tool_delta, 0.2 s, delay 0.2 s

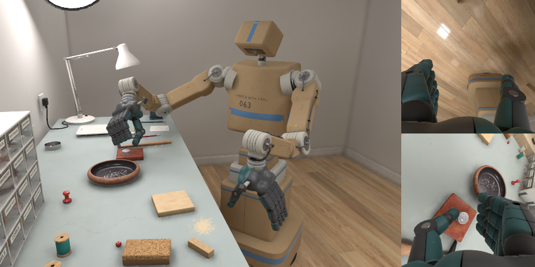R -304 432 1274, 10 76 -65, -63 -46 -63, 43, tips 0 -36 180, 43 33 184, 14 33 184, -14 33 184, -43 33 184. L 202 599 989, 5 100 7, -84 0 54, 156, tips 0 97 180, 43 -93 183, 14 -93 183, -14 -93 183, -43 -93 183. Camera 1277, 0 30 95, 100 -1 0

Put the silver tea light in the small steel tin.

R495496517499501500501t500499500i500500500m500500500r500500500l500500500 L500500500
